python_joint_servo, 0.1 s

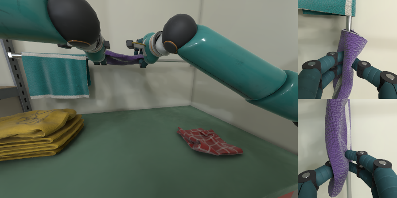R joints 56 35 -31 110 -2 -58 51, 647 -92 1163, 98 22 -2, 1 1 100, 0, tips 0 -10 143, 12 4 145, -12 4 145. L joints 88 40 -71 103 -1 -82 -90, 653 55 1163, 100 3 -3, 3 1 100, 0, tips 0 12 143, 12 -5 145, -12 -5 145. Torso joints 481. Base. Head -14 14. Camera 199 -23 1087, 94 -24 -24, -24 -97 0
right.servo_j([0.985, 0.610, -0.537, 1.916, -0.036, -1.009, 0.895])
right.gripper.move(0.000)
right.move_thumb(0.000, -0.010, 0.143)
right.move_index(0.012, 0.004, 0.145)
right.move_middle(-0.012, 0.004, 0.145)
left.servo_j([1.528, 0.707, -1.233, 1.796, -0.026, -1.425, -1.568])
left.gripper.move(0.000)
left.move_thumb(0.000, 0.012, 0.143)
left.move_index(0.012, -0.005, 0.145)
left.move_middle(-0.012, -0.005, 0.145)
torso.move(0.481)
base.move(0.000, 0.000, 0.000)
head.move(-0.245, 0.244)

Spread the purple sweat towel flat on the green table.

right.servo_j([1.040, 0.634, -0.518, 1.958, 0.058, -1.104, 0.858])
right.move_thumb(0.000, 0.005, 0.136)
right.move_index(0.012, -0.010, 0.138)
right.move_middle(-0.012, -0.010, 0.138)
left.servo_j([1.568, 0.723, -1.196, 1.834, 0.047, -1.463, -1.611])
left.move_thumb(0.000, -0.004, 0.135)
left.move_index(0.012, 0.009, 0.139)
left.move_middle(-0.012, 0.008, 0.139)
